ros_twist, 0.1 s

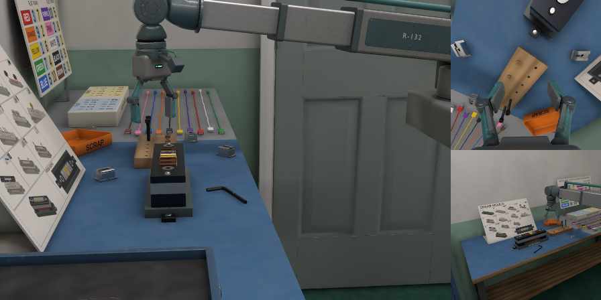R 791 86 956, 0 0 -100, 81 59 0, 76. Base. Camera 743 1370 1217, -8 -96 -25, -100 8 0

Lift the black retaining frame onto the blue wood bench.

twist: {linear: {x: -0.040, y: 0.242, z: -0.006}, angular: {x: 0.00, y: 0.00, z: -0.70}}
gripper: {position: 0.076}
cmd_vel: {linear: {x: 0.000, y: 0.000}, angular: {z: 0.00}}
